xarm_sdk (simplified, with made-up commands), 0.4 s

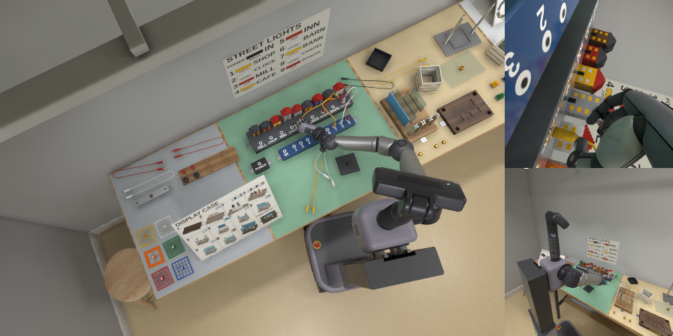R 611 128 74, 84 -6 -54, 22 95 24, 11, tips 14 22 90, 15 56 92, 6 37 58, -8 34 53. Base. Camera -34 352 1687, 28 3 -96, -21 -97 -9
arm.set_servo_cartesian([610.7, 128.1, 74.1, 156.4, 53.9, 147.6])
arm.set_gripper_position(121)
arm.move_thumb(13.8, 22.5, 90.2)
arm.move_index(14.6, 55.9, 91.7)
arm.move_middle(5.6, 37.2, 58.2)
arm.move_ring(-8.2, 33.7, 52.5)
base.move(0.0, 0.0, 0.0)

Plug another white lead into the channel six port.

arm.set_servo_cartesian([561.2, 139.0, 130.7, 161.2, 43.7, 153.9])
arm.set_gripper_position(114)
arm.move_thumb(13.9, 22.8, 90.1)
arm.move_index(14.6, 56.0, 91.8)
arm.move_middle(5.6, 36.8, 61.7)
arm.move_ring(-8.2, 33.5, 55.3)
base.move(-0.1, 0.0, 0.0)
